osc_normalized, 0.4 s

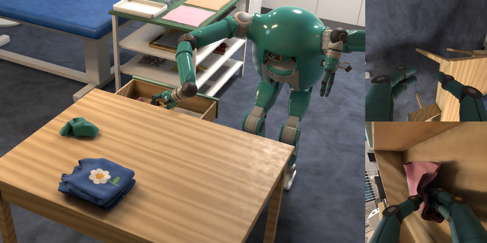R 632 -453 695, 1 -79 -62, 0 62 -79, 0, tips 0 -10 146, 12 7 146, -12 8 147. L 514 292 925, 42 0 -91, 91 -1 42, 35, tips 0 27 146, 12 -26 147, -12 -25 147. Base. Camera 2443 573 1978, -75 -36 -55, -45 89 2

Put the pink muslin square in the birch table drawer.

[0.000, -0.007, 0.025, 0.000, 0.000, 0.000, 0.68, 0.000, -0.060, 0.006, 0.000, 0.065, 0.003, 0.000, 0.055, 0.000, 0.000, 0.000, 0.000, 0.000, 0.000, 0.000, 0.44, 0.000, 0.000, 0.000, 0.000, 0.000, 0.000, 0.000, 0.000, 0.000, 0.000, 0.000, 0.000]
